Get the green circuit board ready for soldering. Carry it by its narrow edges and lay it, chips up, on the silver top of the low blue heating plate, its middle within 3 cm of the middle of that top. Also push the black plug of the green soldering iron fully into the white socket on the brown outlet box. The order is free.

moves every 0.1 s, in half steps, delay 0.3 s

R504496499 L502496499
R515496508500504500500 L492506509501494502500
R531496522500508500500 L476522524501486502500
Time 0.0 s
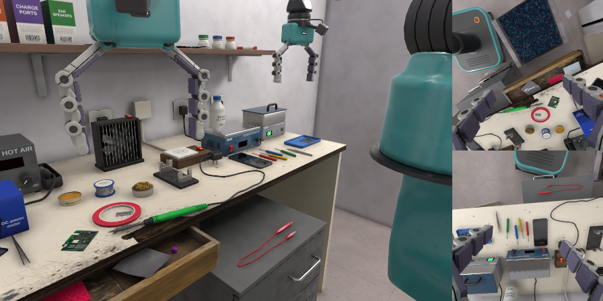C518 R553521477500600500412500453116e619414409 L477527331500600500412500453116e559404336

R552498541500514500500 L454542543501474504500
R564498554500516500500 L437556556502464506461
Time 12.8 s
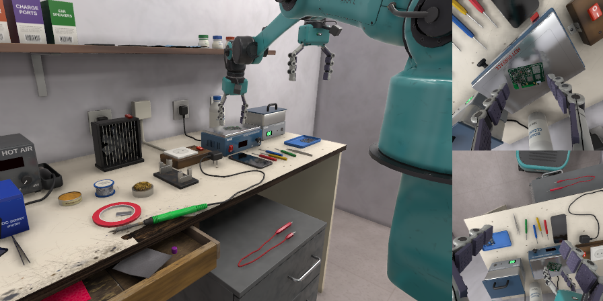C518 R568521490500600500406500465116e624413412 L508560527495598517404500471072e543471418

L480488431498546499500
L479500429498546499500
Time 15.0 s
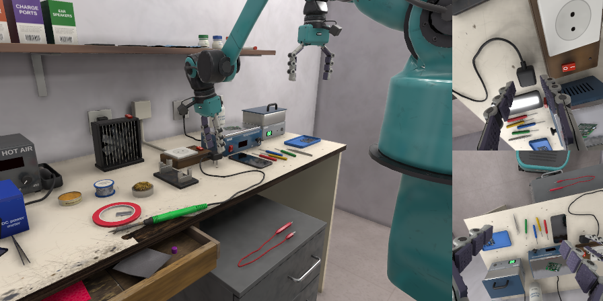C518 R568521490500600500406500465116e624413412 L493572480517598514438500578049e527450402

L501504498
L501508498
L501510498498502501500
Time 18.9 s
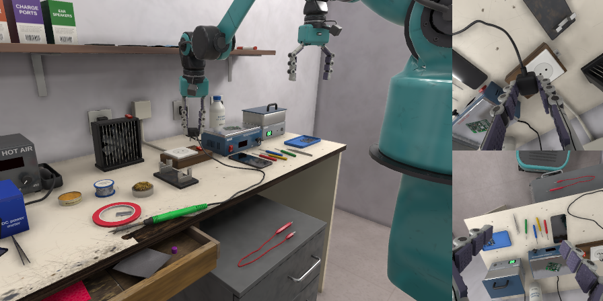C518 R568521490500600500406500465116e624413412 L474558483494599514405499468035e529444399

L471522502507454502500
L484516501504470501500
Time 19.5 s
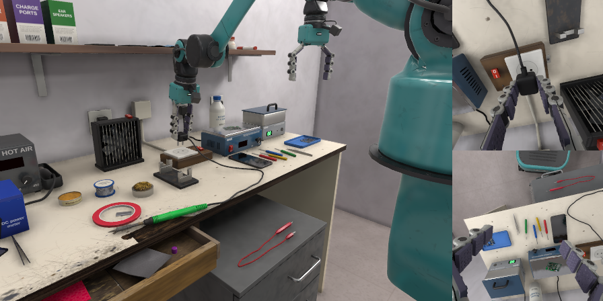C518 R568521490500600500406500465116e624413412 L465563484486598515429501430035e526449400

hold
hold
L502496499
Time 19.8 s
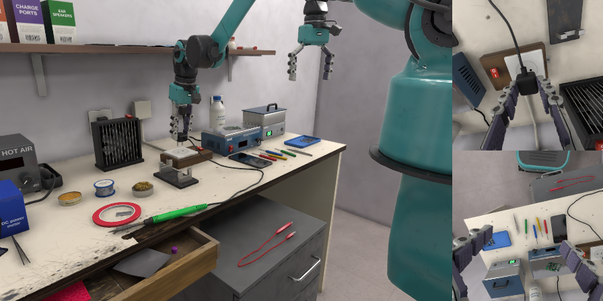C518 R568521489500600500406500465116e624413412 L465563484486598515429501429035e526449400

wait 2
L502504499501500502500
L502510499501500504500
L502518499
L502520499
L502520499
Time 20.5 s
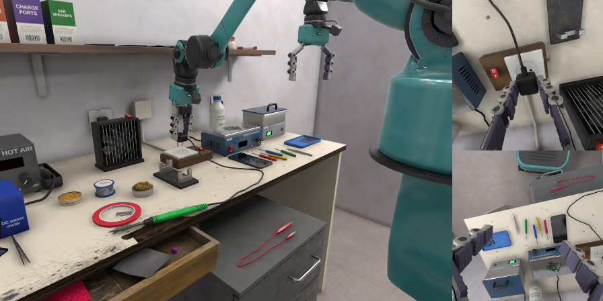C518 R568521489500600500406500465116e624413412 L465563484485598516429501429035e526449400

L502518499
L502518499
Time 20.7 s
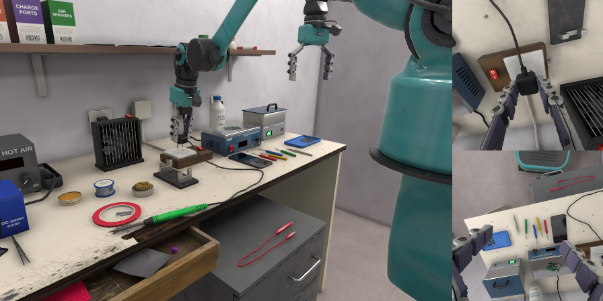C518 R568521490500600500406500465116e624413412 L465565484484597516429500429035e526450401

L502518499
L500524500
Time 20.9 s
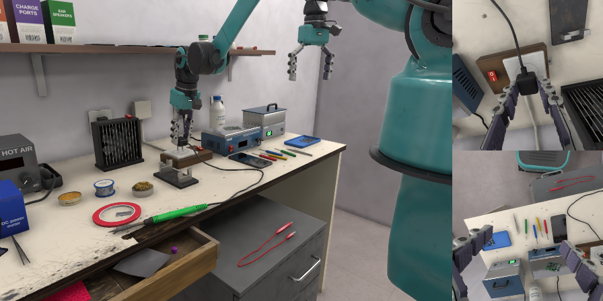C518 R568521490500600500406500465116e624413412 L465567484484597516429500429035e525451401

L499526502
L499528502
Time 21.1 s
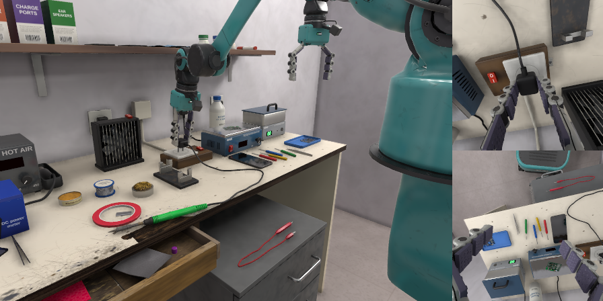C518 R568520489500600500406500465116e624413412 L465568484484598516429500429035e525452402

L499534502
L499540502
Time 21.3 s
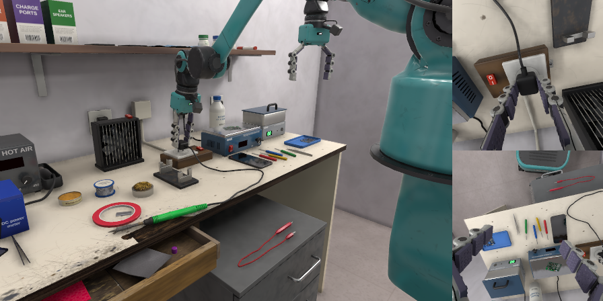C518 R568520489500600500406500465116e624413412 L465569484484598515430500429035e525453402

L499546502
hold
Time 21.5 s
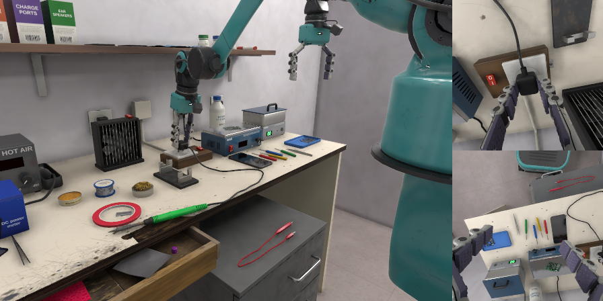C518 R568520489500600500406500465116e624413413 L465570484484598515430500429035e525454402

hold
L497502503
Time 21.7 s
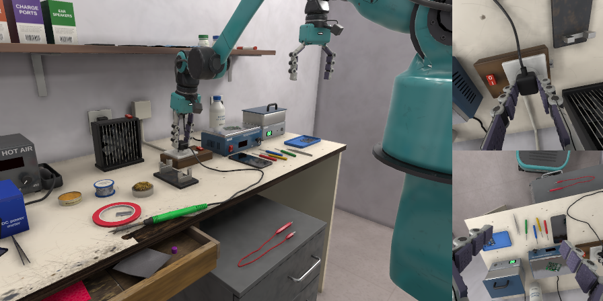C518 R568520489500600500406500465116e624414413 L465570484484598515430500429035e524455403

hold
hold
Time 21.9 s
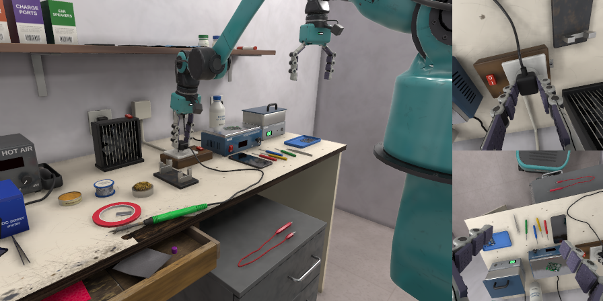C518 R569520489500600500406500465116e624414413 L465570484484597516429500429035e524455403

L498498501502500501500
hold
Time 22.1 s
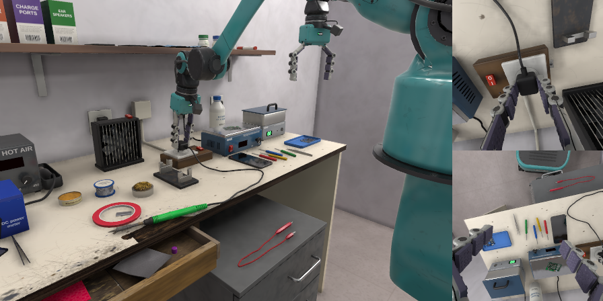C518 R568521489500600500406500465116e624414413 L465570484484598516429500429035e524455403

hold
L498500501
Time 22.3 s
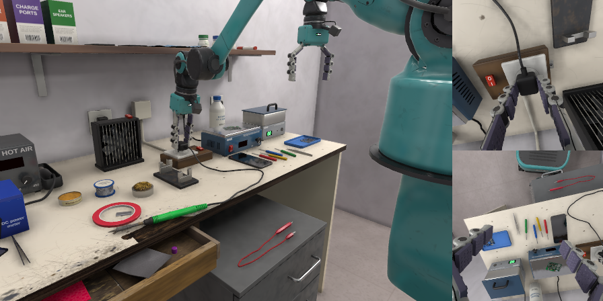C518 R568521490500600500406500465116e624414413 L465570484485598514429500429035e524454403

L500502500500500500500
L500504500
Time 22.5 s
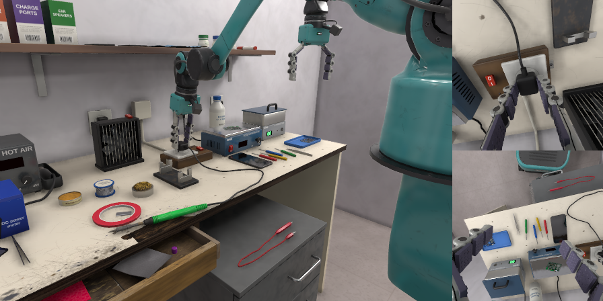C518 R568520489500600500406500465116e624414412 L465570484485598515429500429035e524454402

L498508501
L498512501
L498514501
L498516501
